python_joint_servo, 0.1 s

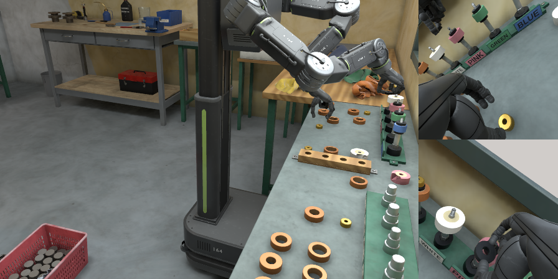R joints 54 12 -65 85 29 -70 59, 575 55 151, -3 21 -98, 99 14 0, 14, tips 14 20 91, 14 57 92, 5 37 54, -8 36 48, -18 35 44. L joints 89 -6 -137 116 44 -82 156, 348 -6 55, -1 -1 -100, -97 -25 1, 38, tips 13 -14 104, 20 -65 105, 5 -65 105, -8 -34 55, -18 -33 50. Torso joints 779. Base. Camera 442 -1351 563, -35 83 -43, 92 39 0
right.servo_j([0.936, 0.214, -1.130, 1.484, 0.501, -1.218, 1.035])
right.gripper.move(0.014)
right.move_thumb(0.014, 0.020, 0.091)
right.move_index(0.014, 0.057, 0.092)
right.move_middle(0.005, 0.037, 0.054)
right.move_ring(-0.008, 0.036, 0.048)
right.move_little(-0.018, 0.035, 0.044)
left.servo_j([1.556, -0.109, -2.398, 2.022, 0.773, -1.424, 2.716])
left.gripper.move(0.038)
left.move_thumb(0.013, -0.014, 0.104)
left.move_index(0.020, -0.065, 0.105)
left.move_middle(0.005, -0.065, 0.105)
left.move_ring(-0.008, -0.034, 0.055)
left.move_little(-0.018, -0.033, 0.050)
torso.move(0.779)
base.move(0.000, 0.000, 0.000)

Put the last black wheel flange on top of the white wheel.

right.servo_j([1.011, -0.007, -1.149, 1.173, 0.493, -1.127, 0.995])
right.gripper.move(0.000)
right.move_thumb(0.014, 0.023, 0.089)
right.move_index(0.015, 0.051, 0.090)
right.move_middle(0.005, 0.038, 0.053)
right.move_ring(-0.009, 0.036, 0.047)
right.move_little(-0.018, 0.036, 0.043)
left.servo_j([1.556, -0.109, -2.398, 2.023, 0.772, -1.424, 2.716])
left.gripper.move(0.039)
left.move_thumb(0.013, -0.014, 0.105)
left.move_index(0.020, -0.064, 0.106)
left.move_ring(-0.008, -0.034, 0.056)
left.move_little(-0.018, -0.032, 0.050)
